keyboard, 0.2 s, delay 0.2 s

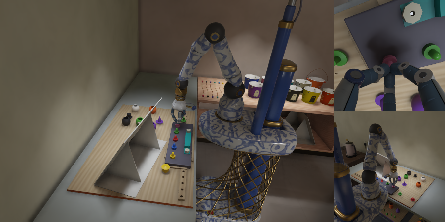R 108 715 1221, -1 100 0, -82 -1 -58, 1, tips 0 -8 146, 9 5 146, -7 4 146. Base. Camera 787, 3 47 88, 100 -6 0

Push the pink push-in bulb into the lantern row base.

> r8 thumb 0 -5 3 index 7 4 4 middle -6 4 2
